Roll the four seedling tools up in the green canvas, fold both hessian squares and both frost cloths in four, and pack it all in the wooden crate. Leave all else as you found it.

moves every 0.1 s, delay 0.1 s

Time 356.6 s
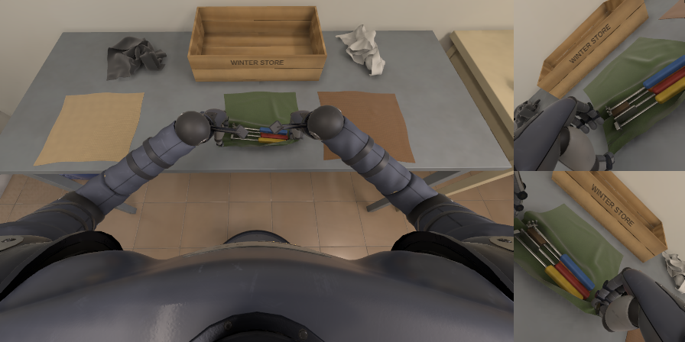C566 R531636345500600495490505599000t515552619i521556625m503557625r487550622l473552610e598610279 L474638347501600504493504400047t515484624i521422625m504422625r487422622l473419610e405610278 E500566

L501513501
L500510500
L500509500
L500508500
L500507500
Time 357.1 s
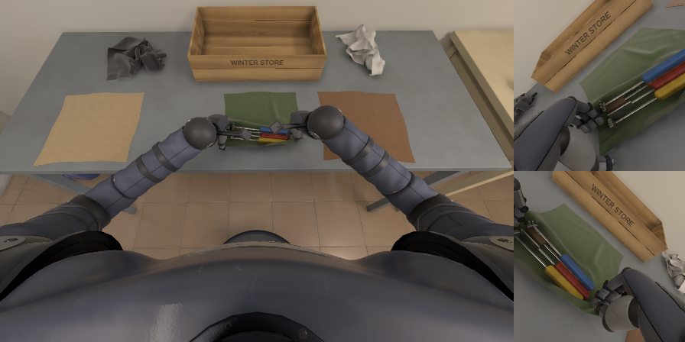C566 R531636345500600495490505599000t515552619i521556625m503557625r487550622l473552610e598610279 L474643348500600503496503400048t515485624i521422625m504421625r487422622l473419610e407611277 E500566

L500505500
hold
hold
Lt500500501
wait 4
L500502500t500499500i500501500m500502500r500501500l500501500
L500502501t500493499i500504500r500505500l500506500
L500502502t501479496i499511499m500505499
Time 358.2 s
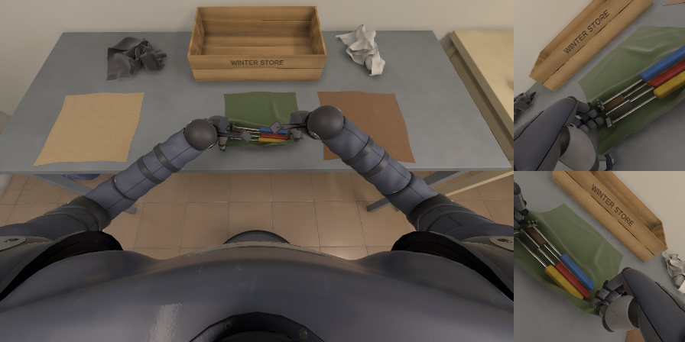C566 R531636345500600495490505599000t515552619i521556625m503557625r487550622l473552610e598610279 L474645348500600503496503400047t515484625i521423625m504422625r487423622l473420610e407611277 E500566

L500502502501500500500t502472493i499513497m500507498r500505500l500505500
L500501502t503466488i499518495m500511497r500505500l500505500
L500500502t502482494i500512498m500509499r500506500l500506500
L500499502501500500500t500500501i500503500r500506500l500506500
Lt499508505i500500501m500501501r500506500l500506500
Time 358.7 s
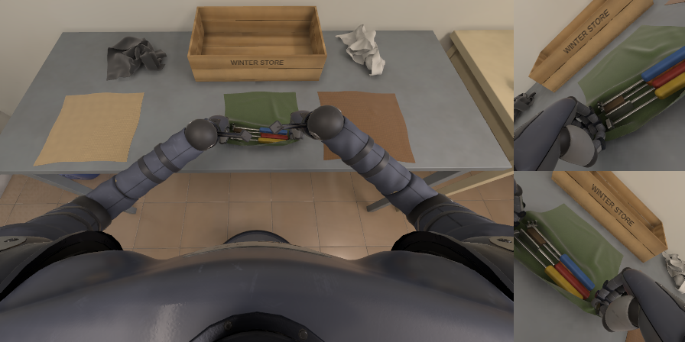C566 R531636345500600495490505599000t515552619i521556625m503557625r487550622l473552610e598610279 L474645349500600503496503400000t517450616i520440622m504434623r487431622l472429610e407612277 E500566

L500500501t499511505i500497501m500499501r500502500l500502500
L500500502t499514505i501495502r500499500l500499499
L500500502501500500500t499515504i501494502m500498501l500497499
L500500502t499509502i501498501m500501501r500500499l500500499
Lt500503501i500499500m500498501r500503500l500503500
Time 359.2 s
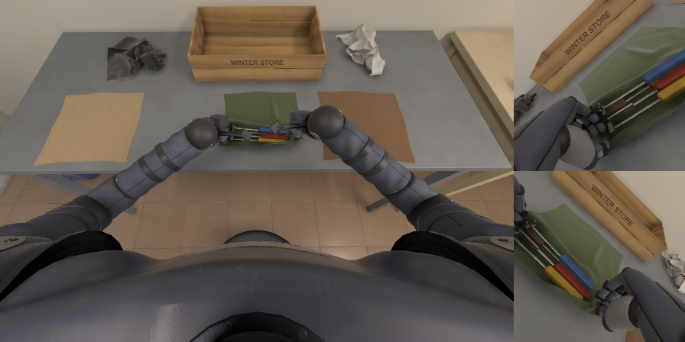C566 R531636345500600495490505599000t515552619i521556625m503557625r487550622l473552610e598610279 L474645350500600505496505400016t516466623i521436625m504434624r487434622l472432609e407612277 E500566

L500501501501500500500t501493499i500504499m500501500r500504500l500505501
L500501501t502479493i499511497m500504498
L500501502501500500500t504467484i499518493m501509496
Lt504468482i499518493m501510496r500502500l500502500
L500500501501499500500t504479488m500507498r500502500
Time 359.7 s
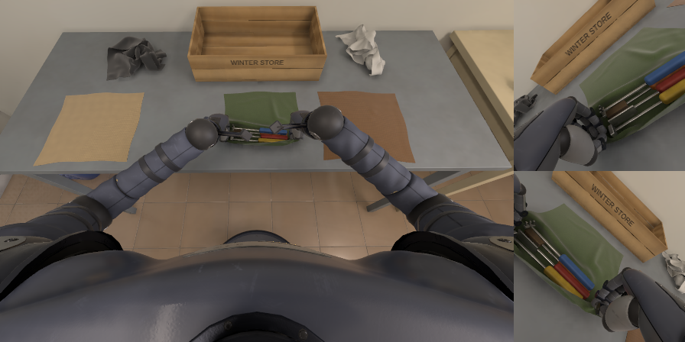C566 R531636345500600495490505599000t515552619i521556625m503557625r487550622l473552610e598610279 L474645351500600506496506400000t516451618i521443623m504439623r487438622l472437610e407612277 E500566

L500500502502499500500t504482490i499517493m500505499r500503500l500502500
L500500501502500500500t504484491i499517493r500503500l500503500
L500500501502500500500t500517508i501500502m500499503
L500500501502500500500t500513508m500499503r500506500l500506500
L500500501503500500500t500509506i501502501m500501502l501506500
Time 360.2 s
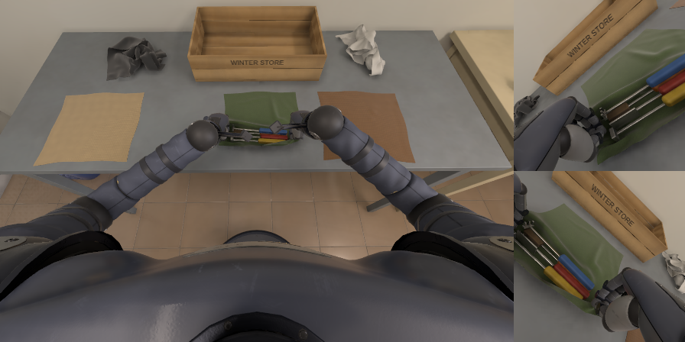C566 R531636345500600495490505599000t515552619i521556625m503557625r487550622l473552610e598610279 L474645352500600509496509400000t515448618i520441625m504443623r487442622l472440610e407612276 E500566

L500500501503500500500t500500502i500505500m500504501r500506500l501507499
L500501501502500500500t500497501i500506500m500504500r500506500l500506499
Lt500496500i500506500m500505500r500506500l500505500
Li500507499m500505500
Li500508498m500505500
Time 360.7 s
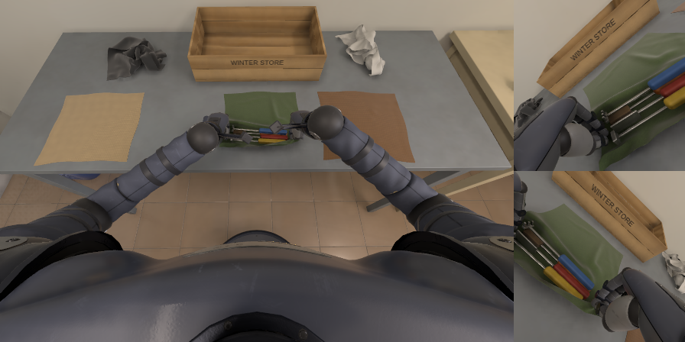C566 R531636345500600495490505599000t515552619i521556625m503557625r487550622l473552610e598610279 L474644353501599513496513401000t515457625i521446627m504447626r487452622l472450609e407612276 E500566

Lm500506500
Lt502479492i498512495m500505497
Lt505463482i497520491m501508494
Lt507452472i496526486m501511492
Li497527486
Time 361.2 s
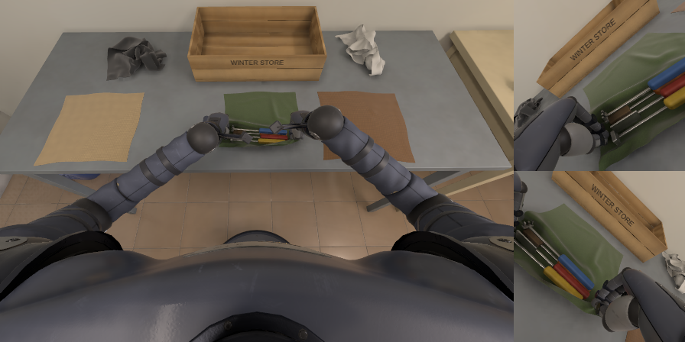C566 R531636345500600495490505599000t515552619i521556625m503557625r487550622l473552610e598610279 L474645352501599513496513401000t514454625i521448626m504450625r487453622l472451609e407612276 E500566

Lt507459474
hold
hold
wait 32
L500494500t507462476i496526487m500512493r500499500l500499500
L500487500t505476487i497517492m500507496r500498500l500498500
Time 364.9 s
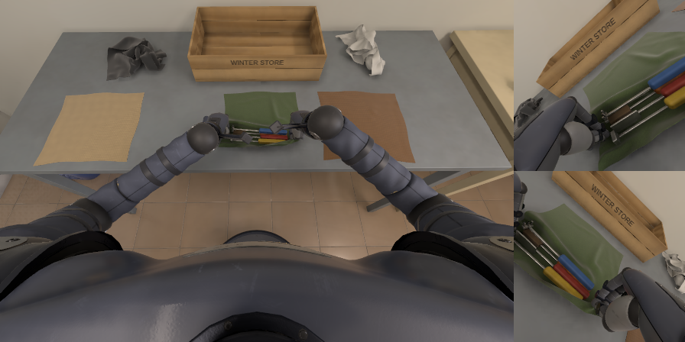C566 R531636345500600495490505599000t515552619i521556625m503557625r487550622l473552610e598610279 L474645352500599513496513401000t514450623i522448626m505449625r487453622l472451609e407612275 E500566

L500488500t502502498i499500499m500497499r500492500l500493500
L500493499t502509501m501499500r500495500l499495500e497496505
L500496499t501516501i499490500m500492500r501492500l500492500e497497504
L500498499499500500500t501510502i500497500m500496501r500496500l500496500e499499501
L500499499t501512501i499493499m500491500r500491500l500493500
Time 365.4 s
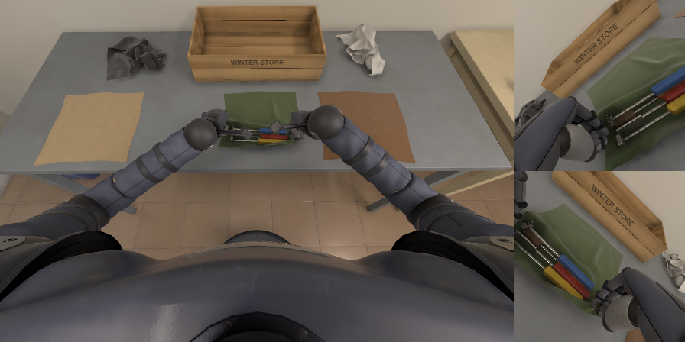C566 R531636345500600495490505599000t515552619i521556625m503557625r487550622l473552610e598610279 L474640352500599513496513401005t515462624i522442626m504443625r488444622l472442609e406611277 E500566

L500499499498500500500t500505500i499498499m500496500r500495500l500495500
L500499498t500508500i499493500m500492500r500492500l500492500
L500499497498500500500t500503500i500496500m500497500r500497500l500495500
L500500497497500500500t500508500i500492500m500492500r500492500l500491500
L500500497497500500500t500503500i500497500m500497500r500497500l500496500
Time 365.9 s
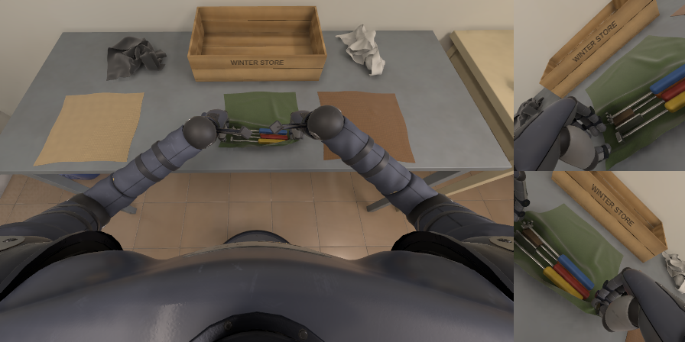C566 R531636345500600495490505599000t515552619i521556625m503557625r487550622l473552610e598610279 L474640351500600509496509400022t515471624i521435625m504434625r487434622l472432609e407611278 E500566

L500500496496500500500t500509500i500491500m500491500r500491500l501491500
L500499496496500500500
hold
hold
hold
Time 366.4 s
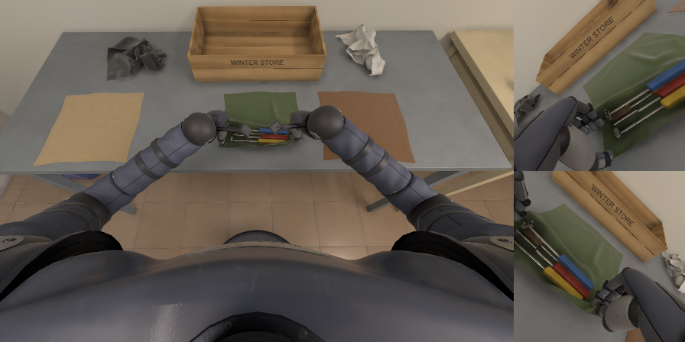C566 R531636345500600495490505599000t515552619i521556625m503557625r487550622l473552610e598610279 L474640349500600504496504400039t515480624i521426625m504426625r487425622l473423609e407610279 E500566

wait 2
L500504500
L500508500
L500509500
L500508500
L500508500
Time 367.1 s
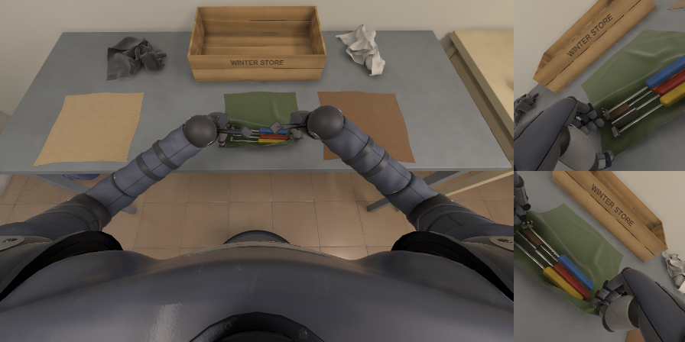C566 R531636345500600495490505599000t515552619i521556625m503557625r487550622l473552610e598610279 L474642349500600504496504400040t515480624i521426625m504426625r487425622l473423609e407611278 E500566

L500507500
L500504499
hold
Lt501501500
hold
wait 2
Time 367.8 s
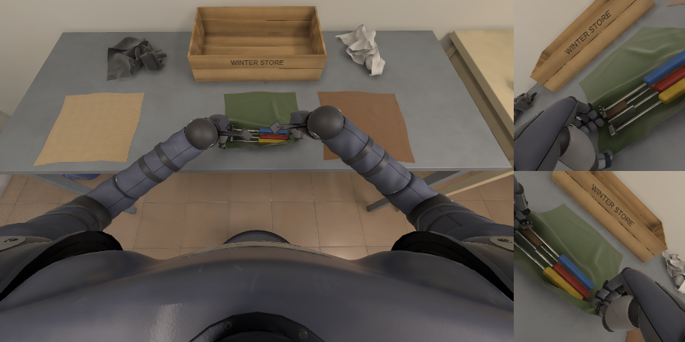C566 R531636345500600495490505599000t515552619i521556625m503557625r487550622l473552610e598610279 L474645349501600504496504400039t514480624i521426625m504426625r487425622l473423609e407612277 E500566

Lt501502501
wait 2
Lt501501500m500501500r500501500
L500503500t501495499i500502500r500505500l500506500
L500503501t502482496i500508499m500504499
L500503502t503468490i500516496m500508497
L500502502501500500500t505460483i499522494m501512497r500503500l500502500
L500500502t503473487i499517495m501511498r500505500l500504500
L500499501501500500500t502489496i500511497r500506500l500506500
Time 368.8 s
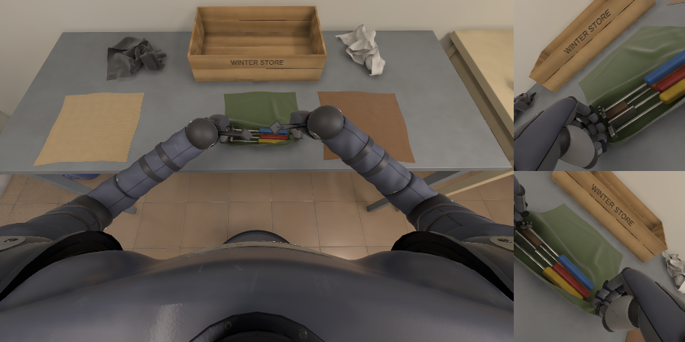C566 R531636345500600495490505599000t515552619i521556625m503557625r487550622l473552610e598610279 L474645350501600504496504400000t517450616i520438623m504437622r487431622l473429609e407612277 E500566

Lt501497500i500510497m500503500r500506500l500507500
Lt500503503i500507499m500501501r500505500l500506500
Lt499508504i500504499m499500501r500504500
Lt499509504i500503500r500503500l500503500
Lt500508503i500501500m500499501r500503500
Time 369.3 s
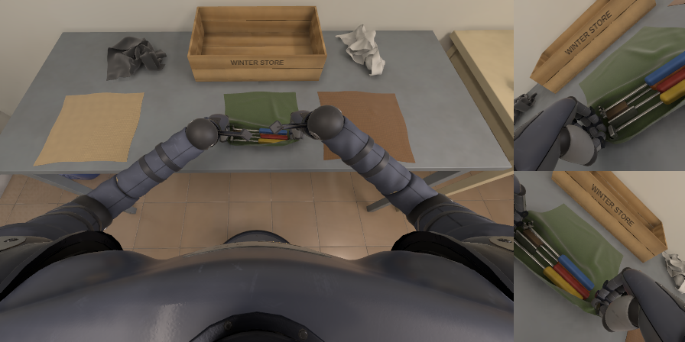C566 R531636345500600495490505599000t515552619i521556625m503557625r487550622l473552610e598610279 L474645350501600505496505400000t516454619i521440624m504439623r487439622l473438610e407612277 E500566

Lt500506503i500499501
Lt500505502i500498501m500499501
Lt500504502
Lr500501500l500501500
Lt500503501
L500501501t500505501i500498500m500499500r500498500l500499500
Lt500507501r500495500l500495500
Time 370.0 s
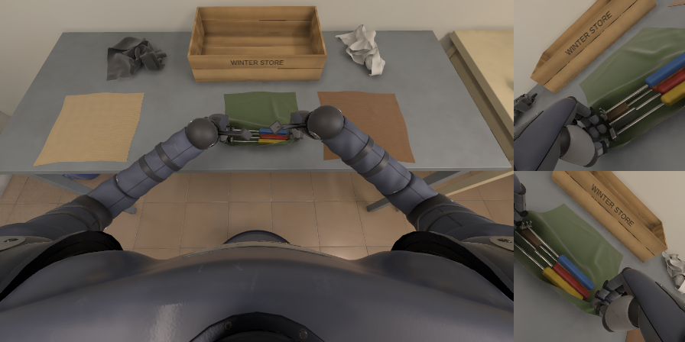C566 R531636345500600495490505599000t515552619i521556625m503557625r487550622l473552610e598610279 L474645350501600505496505400009t516462623i521439625m504438625r487443622l472441610e407612277 E500566

L500502501501500500500t500508501i500497500m500498500r500493500l500493500
L499502501t500505501i500500501m500500501r500496500l500496500
L499502501501500500500t500504501
L500502502t500498500i500501500m500501500r500504500l500505500
Lt500490498i500505498m500503499r500506500
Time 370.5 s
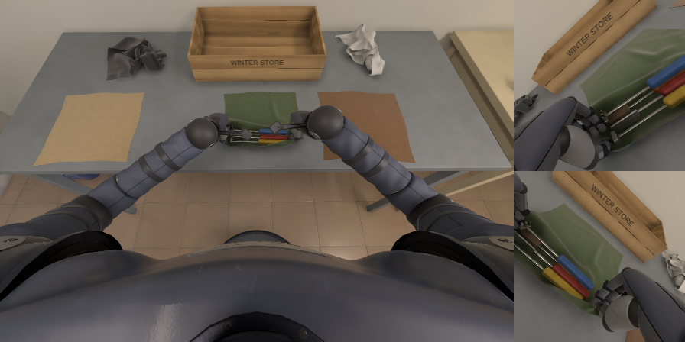C566 R531636345500600495490505599000t515552619i521556625m503557625r487550622l473552610e598610279 L474645352501600507496507400015t516467624i521437626m504437626r487437622l472435610e407612277 E500566

Ll500504500
Lt500495499i500502499
Lt500501501l500502500
Lt500503501i500498501r500501500
Lt500504501
Lr500501500
Lt500504501
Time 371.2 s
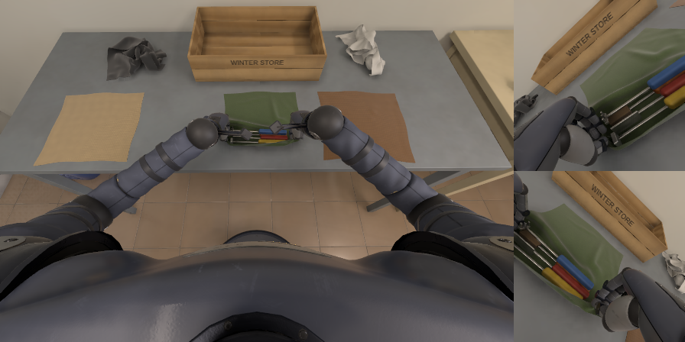C566 R531636345500600495490505599000t515552619i521556625m503557625r487550622l473552610e598610279 L474645352501600507496507400006t516461622i521440625m504440625r487444622l472441610e407612277 E500566

Lt499504501
Li500499500
Lt499504501
Lm500499500
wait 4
Lt500499500i500503500m500502500
Lt501494499i500505499m500503500
Lt501491497i500506498m500503499
Lt501491497i500505498m500503499r500501500l500501500
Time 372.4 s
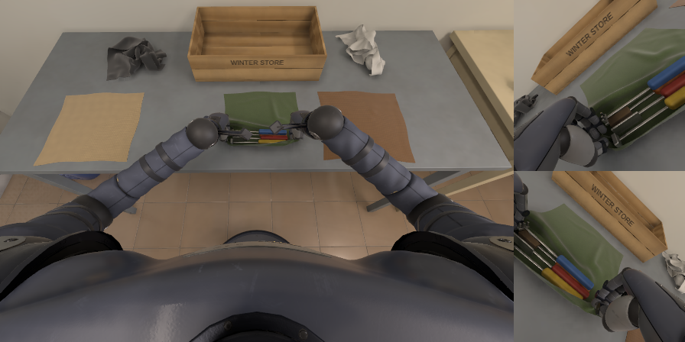C566 R531636345500600495490505599000t515552619i521556625m503557625r487550622l473552610e598610279 L474645352501600507496507400002t516458622i521442624m504441625r487444622l472441610e407612277 E500566

hold
Ll500501500
hold
hold
hold
Lr500501500l500501500
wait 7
L499496499
L499492498499501501500
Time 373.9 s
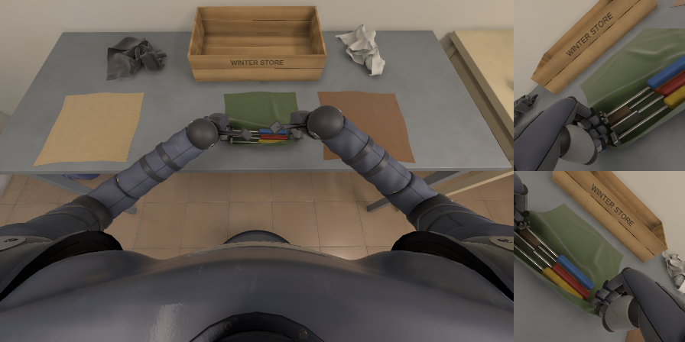C566 R531636345500600495490505599000t515552619i521556625m503557625r487550622l473552610e598610279 L474645352501600507496507400000t516457622i521442624m504443624r487445622l472443610e407612277 E500566

L499490498497502501500
L499489497497502500500
L499489496496502500500
L499490495495502500500
L500490494495503500500
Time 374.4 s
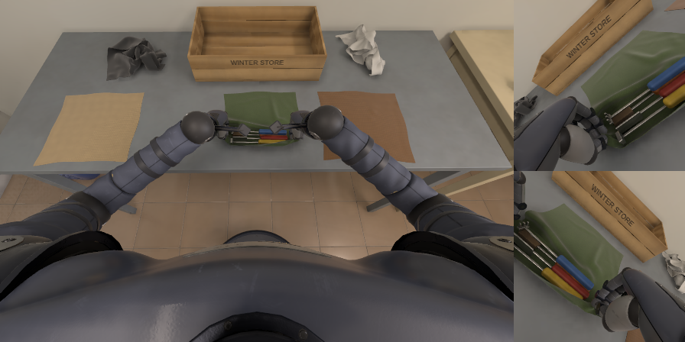C566 R531636345500600495490505599000t515552619i521556625m503557625r487550622l473552610e598610279 L473640349500600501493501400000t516456621i521442624m504443624r487445622l472443610e406609280 E500566

L501490493495504500500
L500494495496502500500
hold
hold
hold
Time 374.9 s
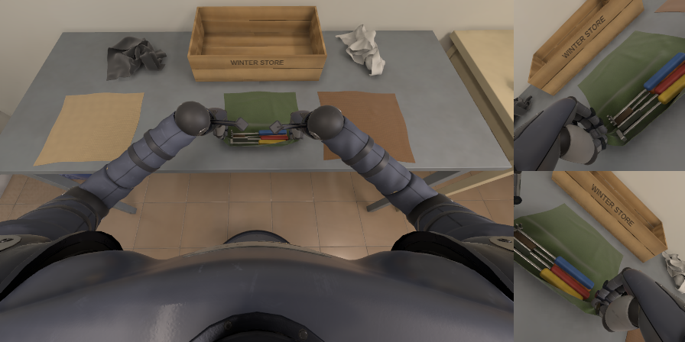C566 R531636345500600495490505599000t515552619i521556625m503557625r487550622l473552610e598610279 L473636347500600495489495401000t516456621i521442624m504443624r487445622l472443610e406608281 E500566

hold
R500496503498499500500 L500496503499501500500
R500493505497499500500 L500493505497501500500
R501492506497499500500 L500492506497501500500
R501492507497499500500 L500492505497501500500
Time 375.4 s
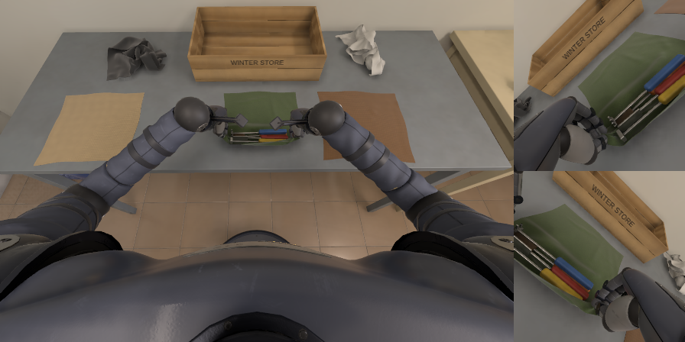C566 R531634346500600492489508599000t515552619i521556625m503557625r487550622l473552610e597609282 L473634348500600492488492401000t516456621i521442624m504443624r487445622l472443610e407607284 E500566

R500492506496499500500 L500491505497501500500
R500491506497499500500 L500492505497501500500
R500492506497499500500 L499492506497501500500
R500492506497499500500 L500492506497501500500
R500492506497499501500 L500492506497501500500
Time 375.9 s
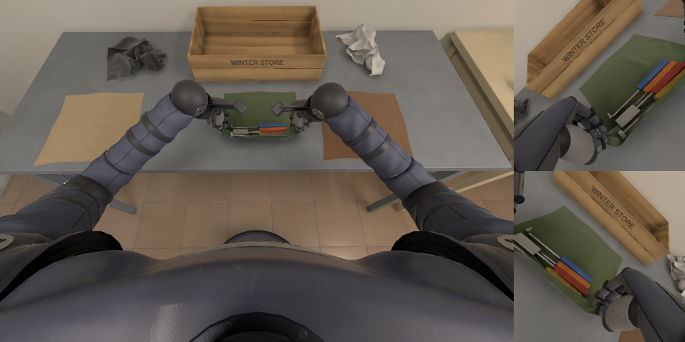C566 R531630349500599486487513598000t515552619i521556625m503557625r487550622l473552610e595607286 L473630351500599487487487402000t516456621i521442624m504443624r487445622l472443610e408605288 E500566

R501492506497500501500 L500493505497501500500
R500496503498500500500 L500495503
L500498501499500500500
hold
R501499500
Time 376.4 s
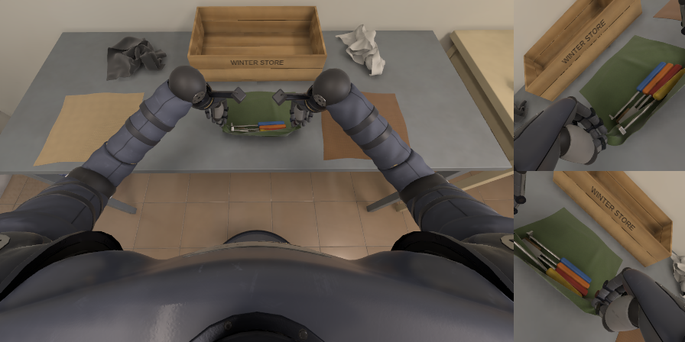C566 R531628351500598482486518598000t515552619i521556625m503557625r487550622l473552610e594605289 L473628353500598482485483403000t516456621i521442624m504443624r487445622l472443610e410604291 E500566

hold
R500500500
hold
hold
hold
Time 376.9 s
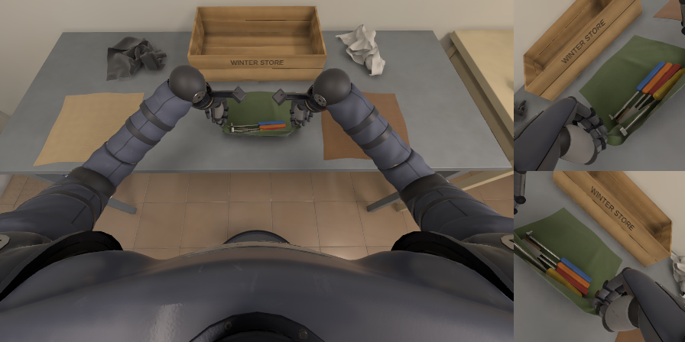C566 R531628351500598482487517598000t515552619i521556625m503557625r487550622l473552610e594605289 L473628353500598482485483403000t516456621i521442624m504443624r487445622l472443610e410604291 E500566

hold
hold
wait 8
R501500506495500500500 L499500504495500500500
R501501512490500500500 L499501509490500500500
R500501514488500500500 L500501512488500500500
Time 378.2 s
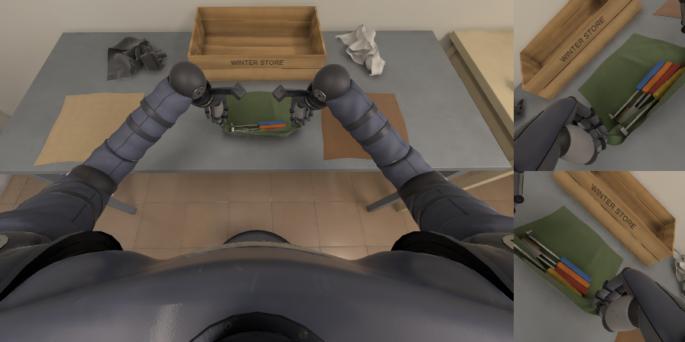C566 R532628354500597475487525596000t515552619i521556625m503556625r487550622l473552610e592604293 L473628355500597475486475404000t516456621i521442624m504443624r487445622l472443610e412602295 E500566

R500501514487500500500 L500501511487500500500
R501501513488500500500 L500500510488500500500
R501502512488500500500 L500500509489500500500
R500502512488500500500 L500501509488500500500
R500503512489500500500 L500502510488500500500
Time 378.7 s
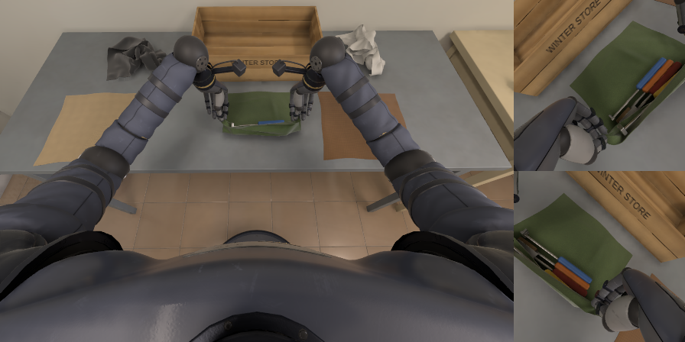C566 R532629360500588452486547587000t515553619i521556625m503556625r487550622l473552610e584599303 L473628359500588453485453413000t515456621i521442624m504443624r487445622l472443610e419598303 E500566

R500505512489500500500 L500503511489500500500
R500506511489500500500 L500505510489500501500
R501506510489500500500 L500506510489500501500
R500507510489500500500 L500506509489500500500
R500505506494500500500 L500504505
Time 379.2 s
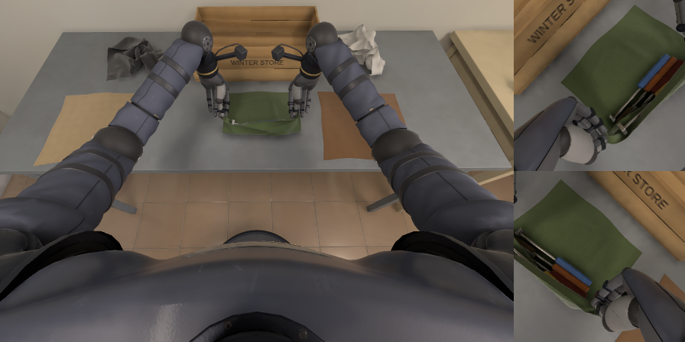C566 R532632365500575434486565574000t515553619i521556625m503556625r487550622l473552610e575592311 L473630364500575434486435426000t515456621i521442624m504443624r487445622l472443610e428592311 E500566

R500501502i499477489 L500501501498500500500
hold
L500499500501500500500
Rm502487494
hold
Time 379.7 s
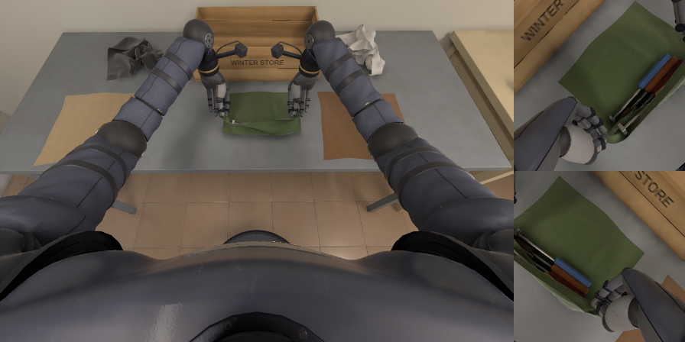C566 R532632366500574433486566574000t515553619i521556625m503557625r487550622l473552610e574592311 L473631365500574433485434426000t515456621i521442624m504443624r487445622l472443610e429591311 E500566

L500500500
hold
Rm501486493
hold
hold
Rm500486493
